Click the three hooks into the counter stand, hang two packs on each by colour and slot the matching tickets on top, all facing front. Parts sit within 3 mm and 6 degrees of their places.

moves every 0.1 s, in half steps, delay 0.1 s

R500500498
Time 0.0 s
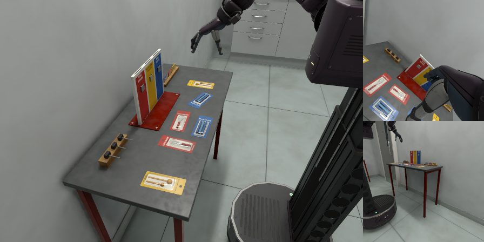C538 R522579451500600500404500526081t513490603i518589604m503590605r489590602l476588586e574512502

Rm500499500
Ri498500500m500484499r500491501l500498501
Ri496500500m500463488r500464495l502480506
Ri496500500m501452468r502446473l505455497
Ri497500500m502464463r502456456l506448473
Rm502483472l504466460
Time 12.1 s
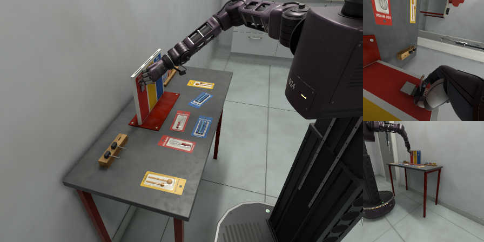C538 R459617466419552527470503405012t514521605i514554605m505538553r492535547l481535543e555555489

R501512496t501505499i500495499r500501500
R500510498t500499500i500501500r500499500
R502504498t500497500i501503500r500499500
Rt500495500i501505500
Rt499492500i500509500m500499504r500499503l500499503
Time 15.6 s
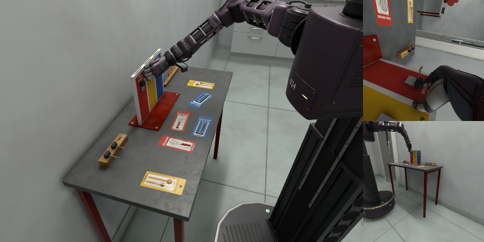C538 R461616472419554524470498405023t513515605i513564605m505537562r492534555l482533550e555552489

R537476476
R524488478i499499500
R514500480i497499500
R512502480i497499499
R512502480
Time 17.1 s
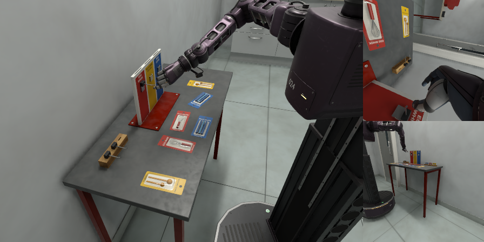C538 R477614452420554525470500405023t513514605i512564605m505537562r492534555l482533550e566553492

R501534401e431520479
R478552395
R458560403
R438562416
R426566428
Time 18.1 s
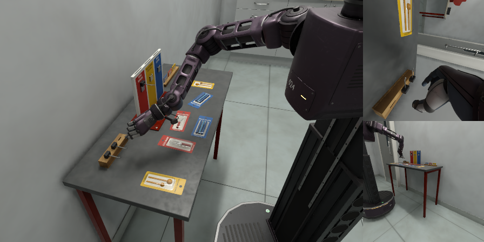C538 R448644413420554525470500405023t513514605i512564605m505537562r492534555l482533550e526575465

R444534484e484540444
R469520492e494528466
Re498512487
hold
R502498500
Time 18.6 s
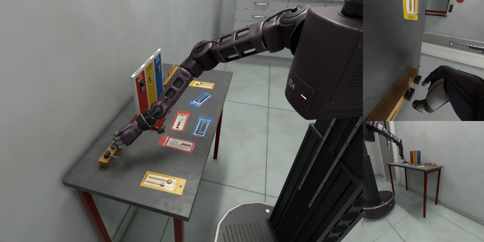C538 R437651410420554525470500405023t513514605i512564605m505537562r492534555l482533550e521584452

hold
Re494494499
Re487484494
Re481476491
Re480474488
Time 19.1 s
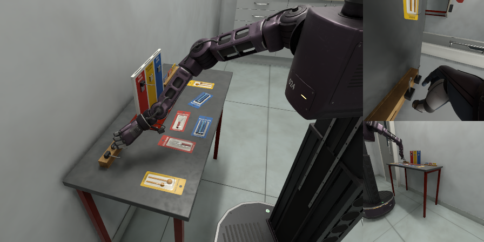C538 R437651411420554525470500405023t513514605i512564605m505537562r492534555l482533550e520582451

Re477474484
Re479472482
Re484480485
hold
hold
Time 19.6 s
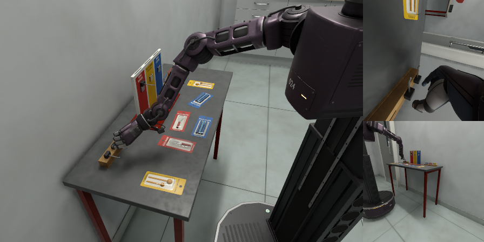C538 R437651411420554525470500405023t513514605i512564605m505537562r492534555l482533550e515575447

R491514503
R481530507t500506500i500495500e511546482
R481534507
R487526506
R495512503t500505500i500495500
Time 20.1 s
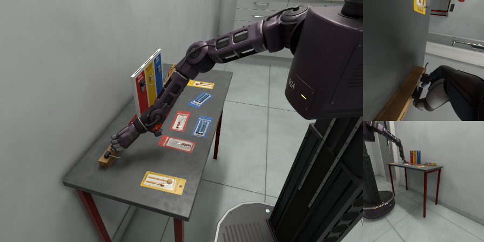C538 R434656412420554525470500405017t513519605i512560605m505537562r492534555l482533550e517582444

Rt500505500
R502498498t500505500i500495500
Rt500503499i500497499
Rt501510497i502490497m500500498r500500499l500500499
Rt502516495i503484495m500500497r500500497l500500498
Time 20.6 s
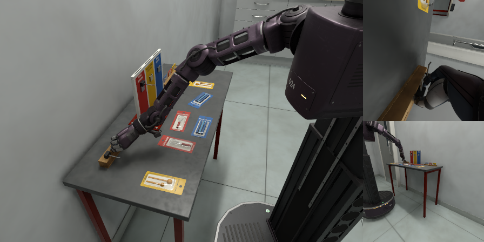C538 R433658412420554525470500405013t512522605i512557605m505537562r492534555l482533550e517584442

Rt502518494i503483495
Ri502483495m500500497l501500498
Rm500500497r500500498l501500498
R502498498r500500498
Rm500500497r500500498l500500498
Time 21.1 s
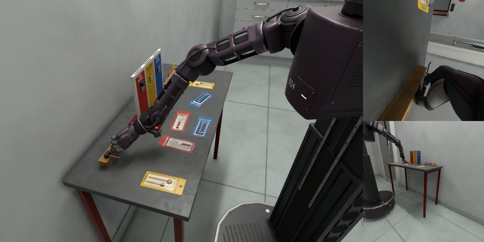C538 R433658412420554525470500405011t513523604i512556605m506537557r492534552l483533547e517584442

hold
Rm500500498r500500498l500500498
Rm500500498r499500498
R502484498
R502462498
R509440506t501517495m500501499r500501499l500501499
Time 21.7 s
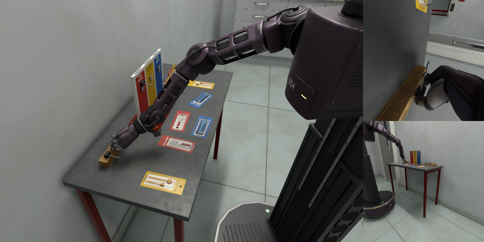C538 R433656412420554525470500405011t513523604i512556605m506537554r492533549l482533544e517583443

R525428519
R543418534
R555408546
R562402554e554426597
R565402558500500502500r500501499l500501499e569438593
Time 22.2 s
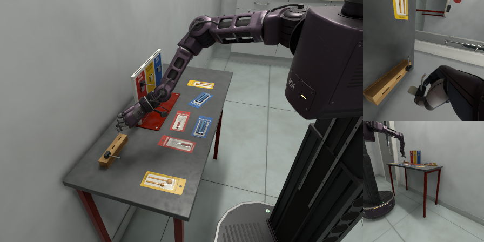C538 R442635421420554525470500405011t513523604i512556605m506538553r492534548l482534543e519565460

R564408564e584450588
R560414572502500502500e593460580
R559420580e603466573
R556430587e610476564
R547444588
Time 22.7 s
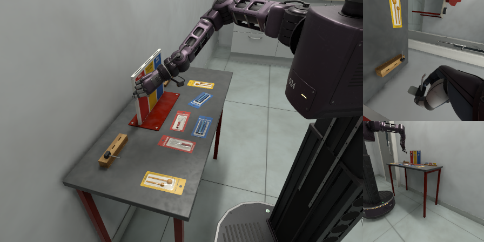C538 R458612440419553526470500405011t513523604i512556605m506538553r492535547l482535542e542552483

R537462578500500502500
R530474572502500502500
R525482576
R521492585500500502500
R518506591
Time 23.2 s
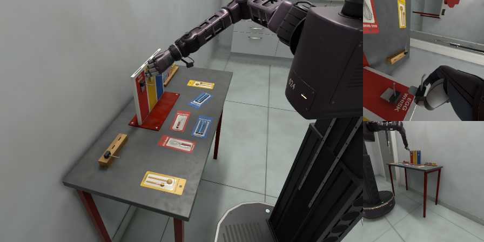C538 R467604461418552525470500405011t513523604i512556605m506538553r492535547l482535542e564550492

R514522594
R506532590502500500500
R500530577
R498524557
R498514532
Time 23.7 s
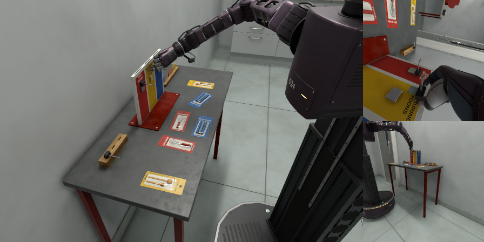C538 R469611485418551525470500404011t513523604i512556605m506538553r492535547l482535542e568553493

R500504512
hold
hold
R492500501504502499500
R483500503508502499500
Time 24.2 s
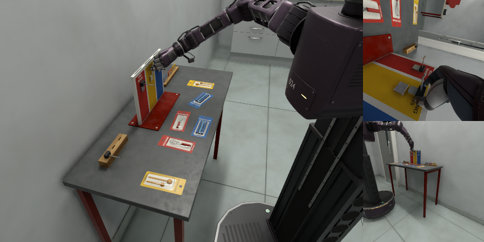C538 R469612488418551526470500405011t513523604i512556605m506538553r492535547l482535542e566552492

R483502503506500499500
R492504501e489502496
R498506500500500498500e492506497
R498510500e491504496
R498512500499500496500
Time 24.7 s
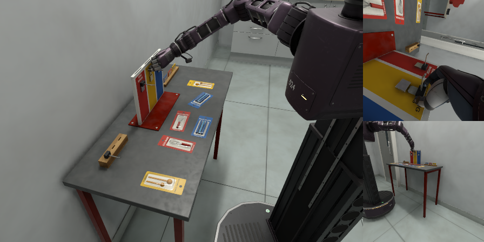C538 R466614489419551528470504405011t513523604i512556605m506538553r492535547l482535542e562552491

R498512498499500496500
R498514498499500496500
R498514498
R500508498
hold
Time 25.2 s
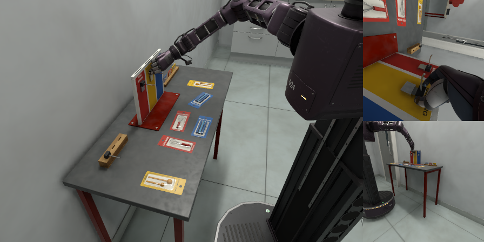C538 R466617489420554527470504405011t513523604i512556605m506538553r492535547l482535542e560552491

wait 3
R498500498
hold
R496500499
hold
Ri503482494r500501500
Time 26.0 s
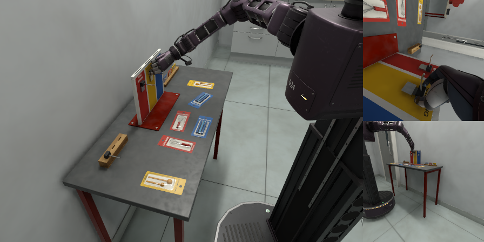C538 R466617489420554527470504405011t513523604i512556605m506538553r492535547l482535542e559552491

hold
R498498500
R496492499
R496488499500500502500
R496484497501500504500
R496482497501500504500
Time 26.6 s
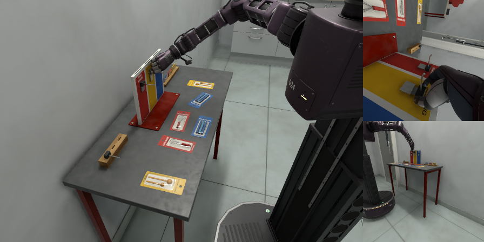C538 R466616489420553527470503405011t514523604i513556605m506538553r492536547l482535542e560552491

R496482497501500504500
R498484500
R500488498t499517495
R503492496
R511494494498500502500
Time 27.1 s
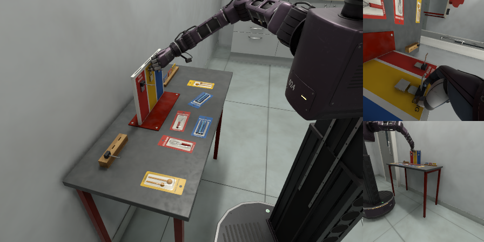C538 R466613489419551528470503405011t513523604i512556605m506538553r492536547l482535542e562552491

R518494491493500503500
R516496493
hold
hold
hold
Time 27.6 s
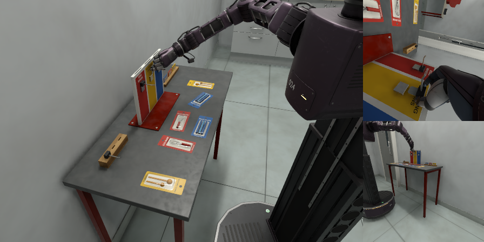C538 R469612488418551526470500405011t512523604i512556605m506538553r492536547l482535542e566553492

R492500499507496518500
R486502501513494531500
R485504503512498524500
R491504503
R496506499e492508497
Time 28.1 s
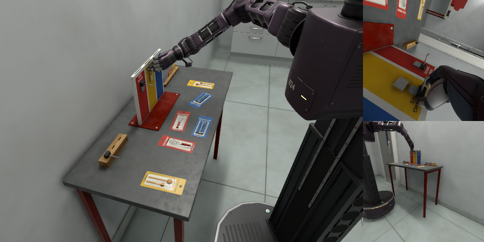C538 R466612488411537527472502404011t512523604i512556605m506538553r492536547l482535542e563553492

R496510499500500498500e491508496
R496514501499500496500e489504496
R496514499499500496500t503517495e489504496
R496514499499500496500e491506496
R496514499499500496500
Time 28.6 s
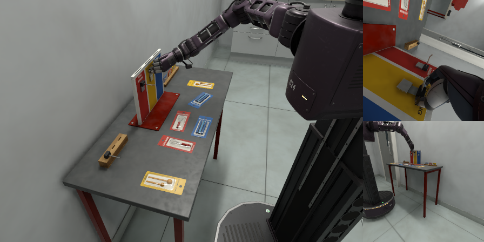C538 R466615488412538527472502404011t512523604i512556605m506538553r492536547l482535542e562554491

R496510497
R496504497
hold
hold
R496502497497500491500t503528489i505473488l500500501
R494504499494500487500t503527490i505474489
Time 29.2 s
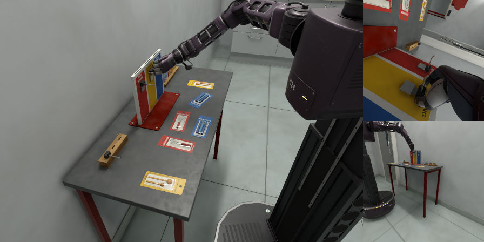C538 R466617488412539527471502404011t512523604i512556605m506538553r492536547l482535542e561555491

R494508501496500489500t501510498i501491498l500500501
R494512499499500494500t500498500i500501500l500500499
R494510499499500496500t500496500i500504500l500500499
Rt500495500i500505500
Rt501492500i500508500m500499504r500500501l501498502
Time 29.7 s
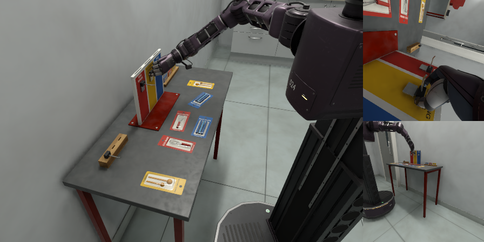C538 R466619488415546526471502404013t512522604i512557605m506538553r492536547l481535543e559555490

Rt501491500i500505500m500500505r500498505l501498505
Rt500491500m500500505r500499504l500499504
Rt499492500m500500505r500497504l500500502
Rm500499504r500498503l500500503e500506498
R496498501t498495501m500499504r500499503l500500502
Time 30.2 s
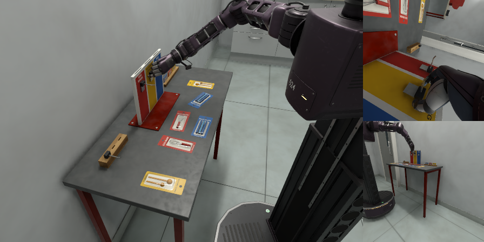C538 R466619488416547526471501404024t514514604i512564605m506537559r492534552l482533547e559555490

R496486501l500500502
R496472499t498503501i500496500r500501502l501500502
R496466501t498511499i501491499m500500498r500501499l501500500
R497466504500500498500t498518497i501485497r500500498l500500498
R501476514497500493500t498516496m500500497l500500498
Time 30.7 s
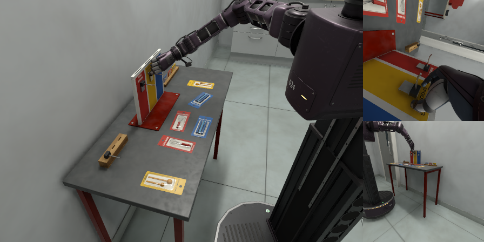C538 R466615489416547526471501404021t516515605i513561605m506536562r492534555l482533549e562554491

R508490524495502491500t498506499i501497500m500500497r500500498l500500498
R512502526495502491500t497486502i499513502m499500502r500500502l500500501
R511510520495502493500t498485503i499514503m500500502
R505516509t499487502m500500502
R500522502t499492501m500500502l500500501
